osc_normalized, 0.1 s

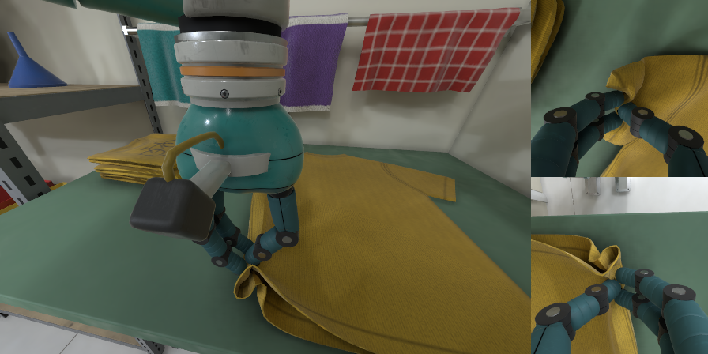R 315 57 904, 1 1 -100, -2 100 1, 0, tips 0 -7 145, 12 4 147, -12 2 146. L 574 126 916, 1 0 -100, 50 -87 1, 0, tips 0 7 145, 12 -4 147, -12 -4 146. Base. Head 10 30. Camera 197 16 1065, 85 15 -50, 17 -98 0

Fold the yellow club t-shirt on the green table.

[-0.001, -0.019, 0.020, 0.022, 0.005, 0.000, 1.00, 0.000, 0.000, 0.000, 0.000, 0.000, 0.000, 0.000, 0.000, 0.000, 0.002, -0.037, 0.048, 0.002, -0.018, -0.060, 1.00, 0.000, 0.000, 0.000, 0.000, 0.000, 0.000, 0.000, 0.000, 0.000, 0.000, 0.000, 0.000, 0.000, 0.000]
